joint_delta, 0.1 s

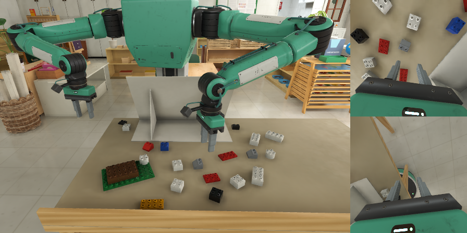R joints 80 53 -99 124 -104 80 70, 451 -219 847, -1 0 -100, 4 -100 0, 46. L joints 84 59 -108 116 76 -70 2, 490 292 811, 1 -1 -100, -85 -53 0, 46. Torso joints 615. Base. Camera 1081 337 1211, -86 -23 -45, -25 97 -1

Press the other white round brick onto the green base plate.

L499569495512497503440500 B500500500
